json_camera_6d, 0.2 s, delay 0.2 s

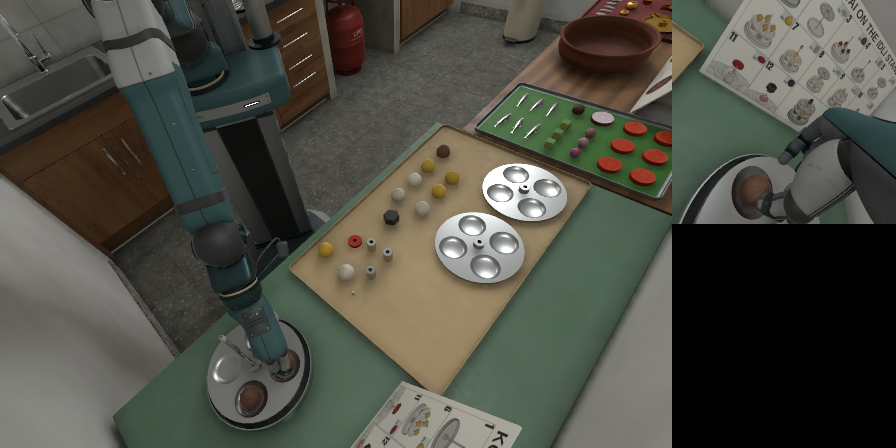R -99 229 607, 7 63 78, 40 70 -59, 24, tips 15 20 124, 15 74 125, 7 44 74. Camera 705, -14 -60 -79
{"arm": {"position": [-0.099, 0.229, 0.607], "rotation": [0.913, -0.352, 0.207, 0.403, 0.696, -0.595], "gripper": 0.024, "thumb": [0.015, 0.020, 0.124], "index": [0.015, 0.074, 0.125], "middle": [0.007, 0.044, 0.074]}}

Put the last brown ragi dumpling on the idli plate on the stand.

{"arm": {"position": [-0.021, 0.184, 0.614], "rotation": [0.868, -0.434, 0.242, 0.488, 0.652, -0.581], "gripper": 0.024, "thumb": [0.015, 0.020, 0.124], "index": [0.015, 0.073, 0.125], "middle": [0.007, 0.043, 0.074]}}
